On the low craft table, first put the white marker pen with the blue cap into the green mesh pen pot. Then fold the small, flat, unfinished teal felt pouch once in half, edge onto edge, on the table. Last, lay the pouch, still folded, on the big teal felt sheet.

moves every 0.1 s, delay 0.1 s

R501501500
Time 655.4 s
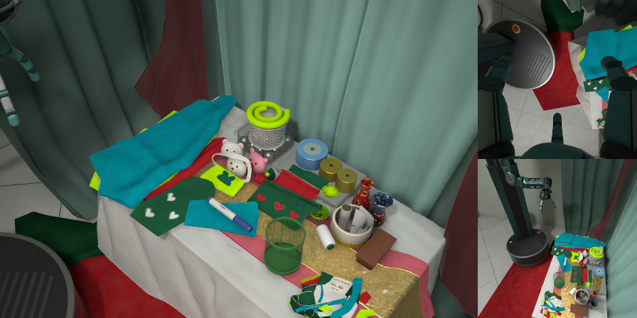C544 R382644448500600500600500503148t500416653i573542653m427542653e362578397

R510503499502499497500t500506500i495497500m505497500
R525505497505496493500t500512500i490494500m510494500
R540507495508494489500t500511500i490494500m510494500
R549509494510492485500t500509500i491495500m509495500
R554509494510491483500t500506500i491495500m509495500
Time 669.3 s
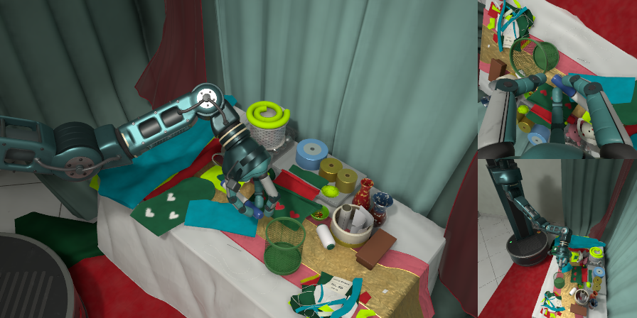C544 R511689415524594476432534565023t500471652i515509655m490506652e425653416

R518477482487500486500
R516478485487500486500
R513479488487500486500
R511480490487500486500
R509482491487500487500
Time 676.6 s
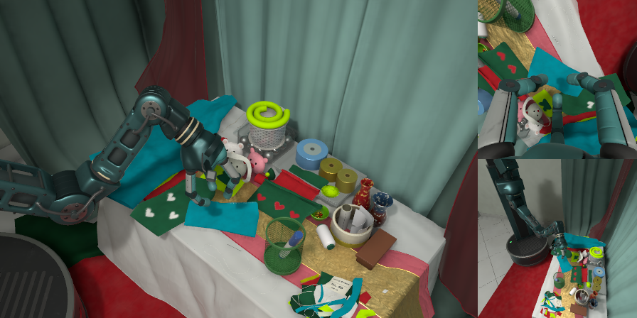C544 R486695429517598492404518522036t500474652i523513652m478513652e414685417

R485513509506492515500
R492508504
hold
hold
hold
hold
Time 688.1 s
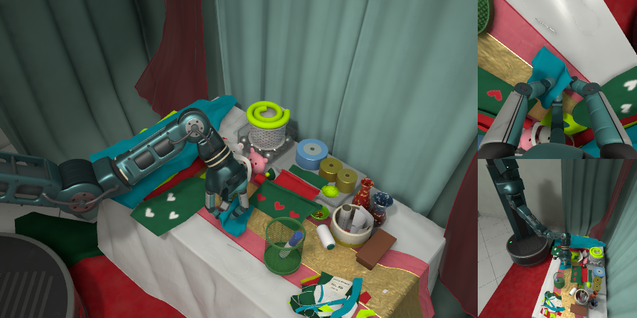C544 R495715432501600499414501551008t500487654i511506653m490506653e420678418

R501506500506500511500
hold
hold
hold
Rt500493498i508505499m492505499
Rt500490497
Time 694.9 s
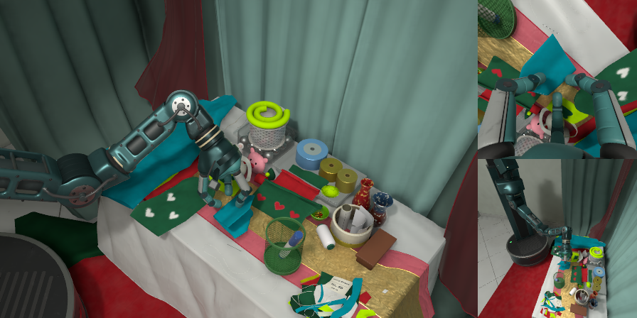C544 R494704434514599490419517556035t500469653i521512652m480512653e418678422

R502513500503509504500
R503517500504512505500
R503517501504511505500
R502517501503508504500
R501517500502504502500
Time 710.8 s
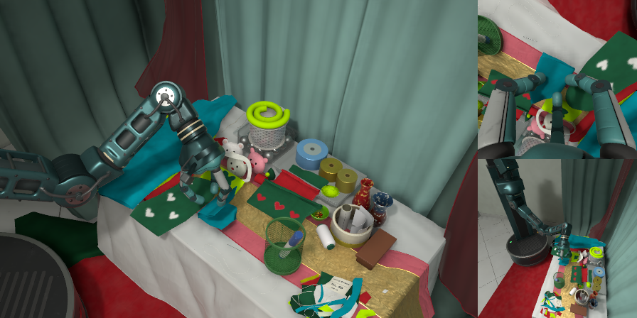C544 R485701434515598486431520569035t500469653i521512652m480511653e415680424

hold
R501499500497497497500
R500496501495493494500
R500494502493490492500
R500494501493489491500
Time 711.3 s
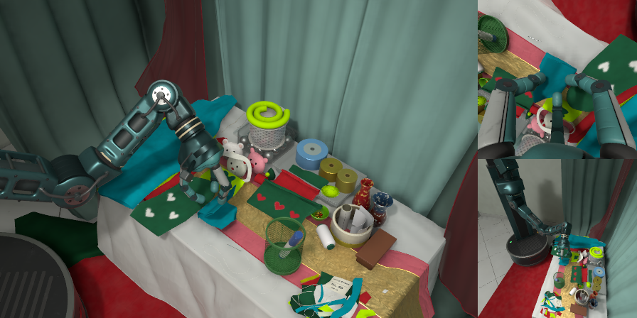C544 R485700433519597483428526565035t500469653i521512652m480511653e413682425

R500494501493489491500
R500495501494491493500
R501498501497495496500
R501500500499498498500
hold
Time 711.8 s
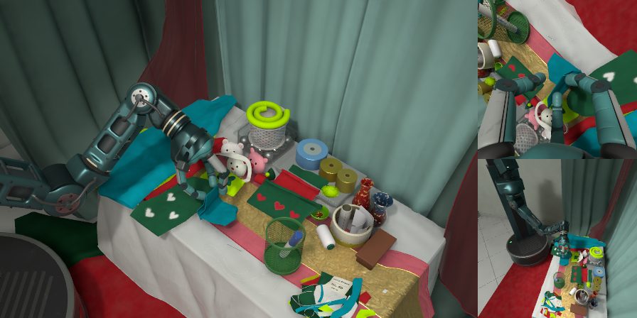C544 R485696434535591477423542549035t500469653i521512652m480511653e407688425

R501502500
Rm499501500
Rt500492503i507504503m492505503
Rt500475504i524514505m475514505
Rt500462503i541524503m459524503
Rt500460498i544525497m456525497
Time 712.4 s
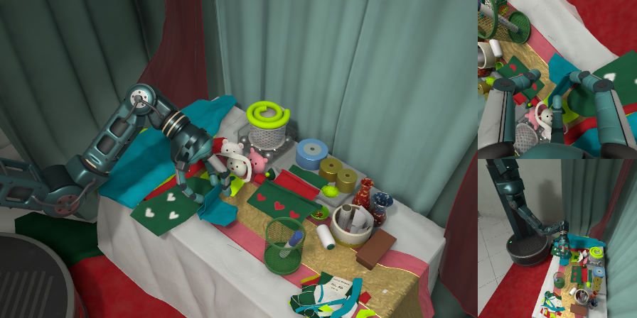C544 R485696434536591477424542549068t500453657i534520657m466520657e406688424

Rt500473496i531518494m469518494
Rt500482496i516509495m484509495
hold
hold
hold
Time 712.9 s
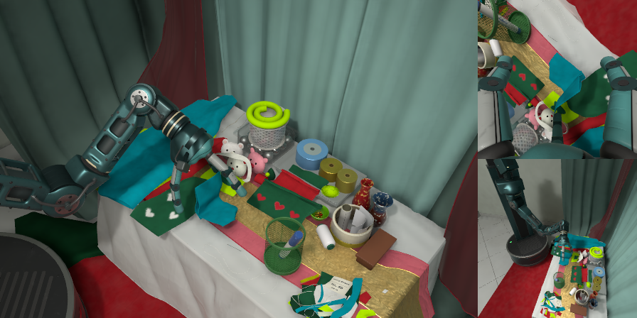C544 R485696434536591477424542549148t500414653i572542653m428542653e406688424

Rt500506500i498499500m502499500
Rt500511500i493496500m507496500
Rt500512500i490494500m510494500
Rt500510500i490494500m510495500
Rt500507500i491495500m509495500
Rt500505500i490494500m509495500
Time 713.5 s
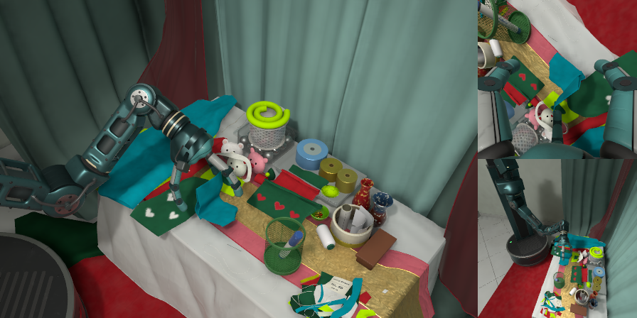C544 R485696434536591477424542549128t500427653i562536653m437536653e406688424

Rt500505500i490494500m509495500
Rt500506500i490494500m509495500
Rt500507500i490494500m510495500
Rt500508500i490494500m510494500
Rt500508499i490494499m510494499
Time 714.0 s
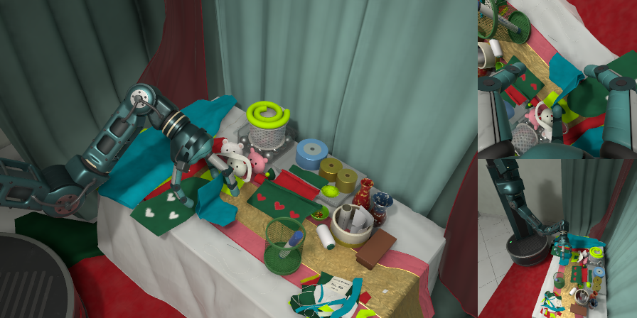C544 R485696434536591477424542549101t500437653i548528653m450529653e406688424

Rt500509499i490494494m510494496
Rt500509499i490494489m510494491
Rt500508500i489494485m510494487
Rt500511496i492495489m510494487
Rt500512492i496498494m504498493
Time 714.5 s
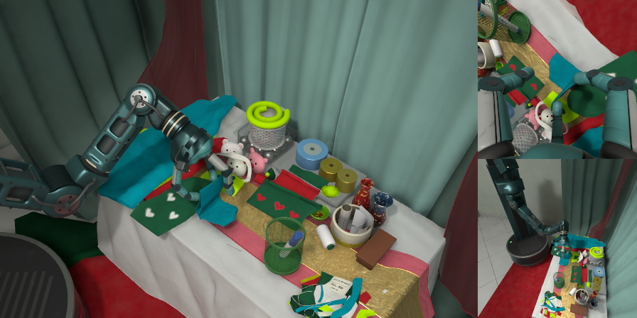C544 R485696434536591477424542549066t500450652i531518642m467519644e406688424

Rt500511490i498499499m503498497
Rt500512489i499500500m499500500
Rt500510497i493496497m507496497
Rt500498502i499500500m501499499
Rt500498499
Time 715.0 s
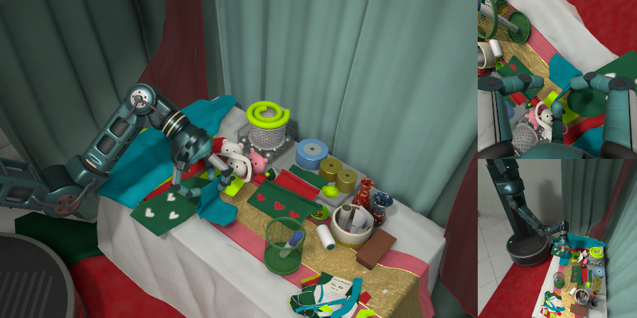C544 R485696434536591477424542549044t500469640i525515636m473515637e406688424

Rt500500495m498501501
Rt500505496i493496497m507496497
Rt500510496i486492492m514492493
Rt500499499i499500500m501500500
Rt500498499i507504503m494504503
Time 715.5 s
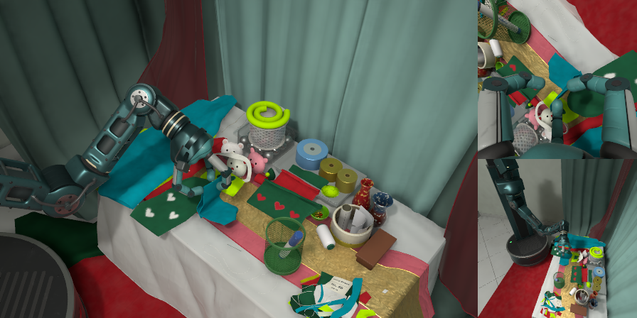C544 R485696434536591477424542549032t500472637i519511634m480511633e406688424

hold
hold
hold
hold
R494504506499502499500
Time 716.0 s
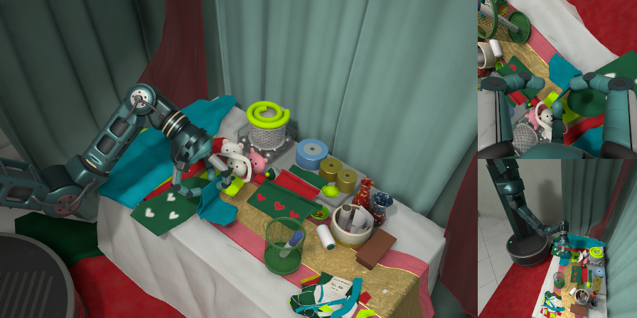C544 R485696434536591477424542549043t500470636i526515636m474515636e406688424

R487505513498505497500
R482506517497506496500
R483508517497506496500
R487513513496505495500
R491517509496503495500
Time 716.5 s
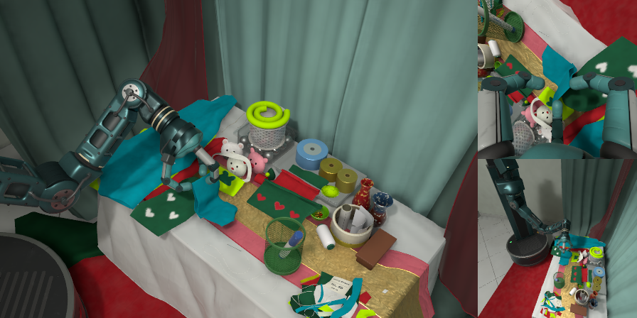C544 R479698440538588471430548553044t500470636i526515636m474515636e402689429

R495520505496501495500
R499520502496501495500
R500514500
hold
hold
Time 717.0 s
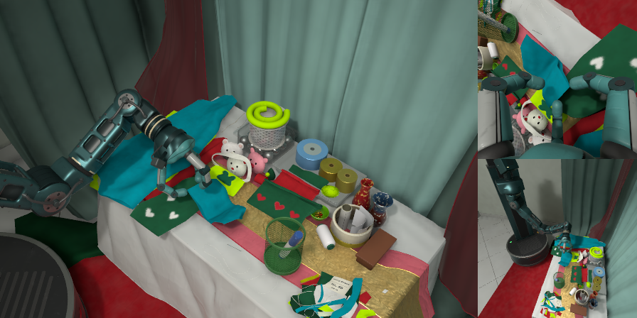C544 R476706442545582464436557551044t500470636i526515636m474515636e396693429

R501501500
R502502500499500499500
R504502498497500496500
R506503496494500493500
R509501493492500490500
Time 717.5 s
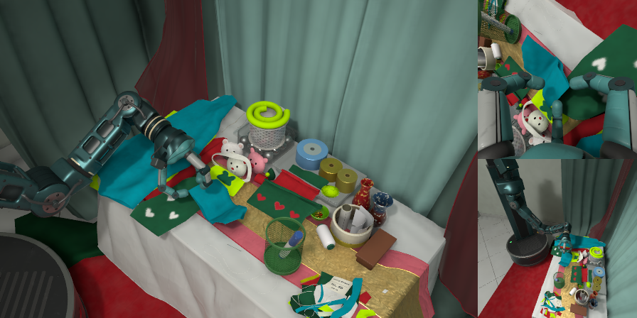C544 R477706441548579462438561550044t500470636i526515636m474515636e396693429

R512497491491500488500
R514494489491500488500
R516493488491500489500
R517495488493500492500
R518497487495500494500
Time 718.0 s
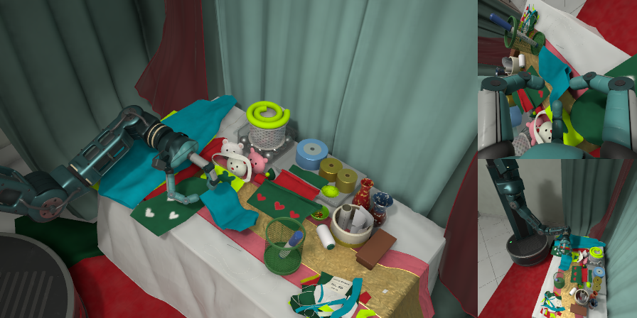C544 R484703436561561450452579538044t500470636i526515636m474515636e394695427

R519500486497500496500
R519504486
R517508487500499499500
R515510489
R509508493
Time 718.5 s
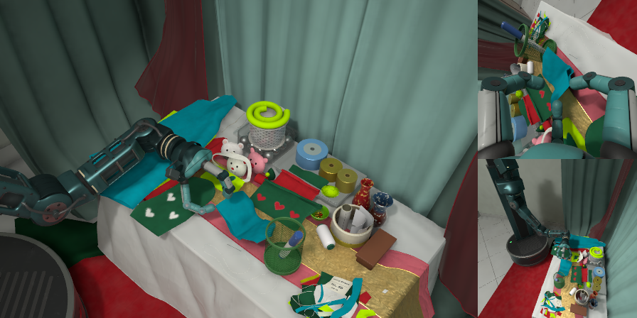C544 R493703429565556449456583535044t500470636i526515636m474515636e398695424

hold
R501502500
hold
R500503501
R497507503502500503500
R494511506505500507500
R492513507507500509500
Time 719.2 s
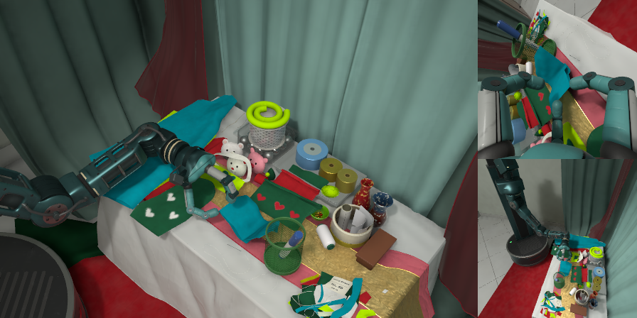C544 R494705428564558449455582536044t500470636i526515636m474515636e398695423

R491513508507500509500
R491514508507500510500
R491512508508500511500
R491506508509500512500
R491498508510501513500
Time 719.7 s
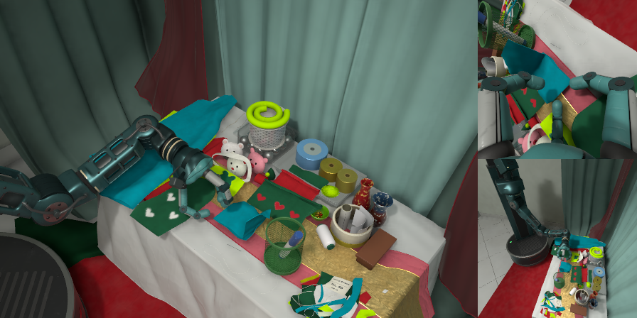C544 R489712432553574458442567546044t500470636i526515636m474515636e398694424

R495488505511501514500
R500481500512500515500
R503479498511499514500
R504482498509499512500
R503490499505500507500
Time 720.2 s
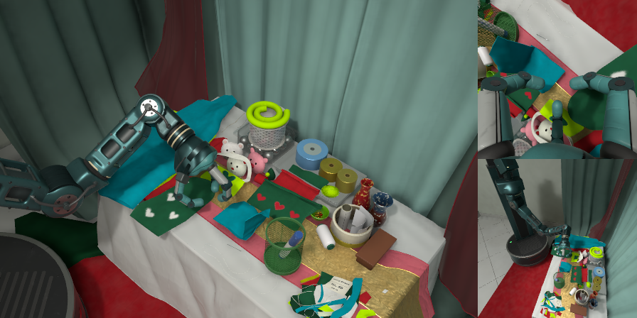C544 R486705434532591475429541557044t500470636i526515636m474515636e406688425

R502497499
hold
hold
Rt500509504i493496503m507496503
hold
Ri493496503m507496503
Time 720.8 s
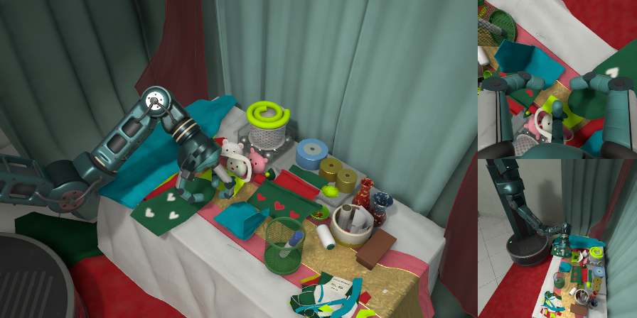C544 R487702434527594479426534558041t500471637i525515637m475514637e410685425

Rt500502502i493496502m507496502
Rt500500502i493496502m507496502
Ri492496502m508496502
Rt500499502i496498503m504498503
Rt500499502i499500504m501500504
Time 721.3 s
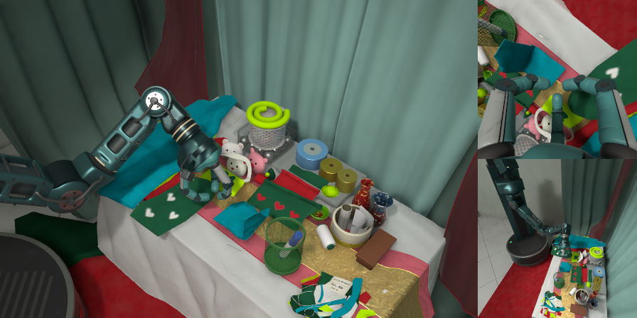C544 R487702434527594479426534558020t500478642i514508642m486508642e410685425

Rt500499502i502501504m498501504
Ri503502505m497502505
Rt500499502i504502505m496502505
Ri504502505m496502505
R501500500t500496504i504502504m496503504
R506491497501503501500t500491506
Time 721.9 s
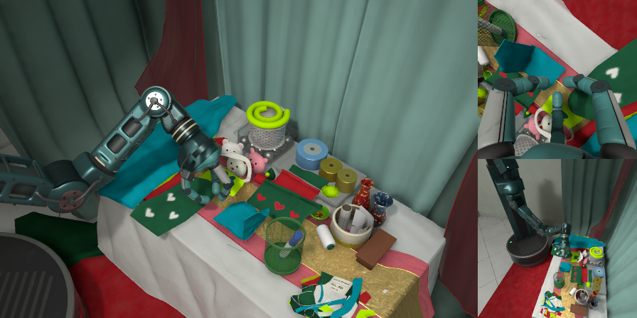C544 R487702434527594479426534558026t500476646i517510650m483510650e410685425

R512480494501506502500t500492506
R520475489502508503500
R525478485502509503500
R530486480503509502500
R532495477503508502500
